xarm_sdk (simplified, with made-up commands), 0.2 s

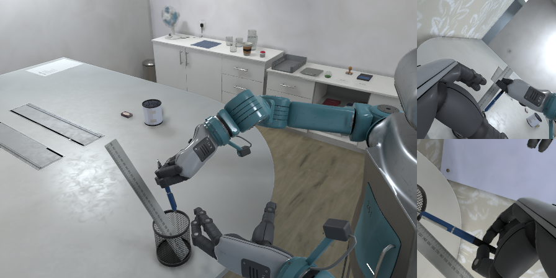R 637 46 232, 83 -18 -53, 21 98 -1, 0, tips 18 35 107, 19 54 108, 7 44 66. L 479 187 269, 11 -99 -12, -99 -13 10, 96, tips 15 12 123, 21 -106 124, 4 -106 125. Camera 488 581 642, 7 -86 -51, -100 -7 -1
right.set_servo_cartesian([636.6, 46.4, 232.0, -179.3, 58.3, 168.6])
right.set_gripper_position(0)
right.move_thumb(18.3, 34.8, 106.5)
right.move_index(18.7, 54.4, 108.1)
right.move_middle(6.5, 44.0, 65.7)
left.set_servo_cartesian([478.8, 186.8, 268.6, 142.4, -81.0, -45.4])
left.set_gripper_position(850)
left.move_thumb(15.1, 11.9, 123.1)
left.move_index(21.2, -105.6, 124.3)
left.move_middle(4.1, -106.1, 125.3)

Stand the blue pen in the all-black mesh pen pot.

right.set_servo_cartesian([637.8, 50.1, 227.5, -180.0, 59.4, 168.2])
right.set_gripper_position(5)
right.move_thumb(18.8, 37.3, 105.5)
right.move_index(19.3, 50.8, 106.5)
right.move_middle(6.5, 44.1, 66.8)
